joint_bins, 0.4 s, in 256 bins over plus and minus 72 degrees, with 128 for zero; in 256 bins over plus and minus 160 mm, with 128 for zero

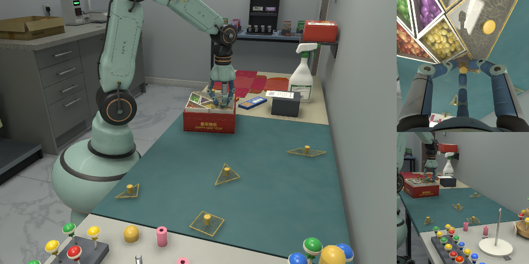R joints -21 -3 118 -6 55 50, 333 123 120, 1 -2 -100, 90 -43 1, 26, tips 0 -21 146, 19 11 146, -18 10 146. Torso joints 167. Base. Camera 194 -974 537, 4 90 -44, 100 -5 0

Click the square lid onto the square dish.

128 125 125 128 134 127 64 128 124 128 131 130 128 125 130 129 128 128 128 128
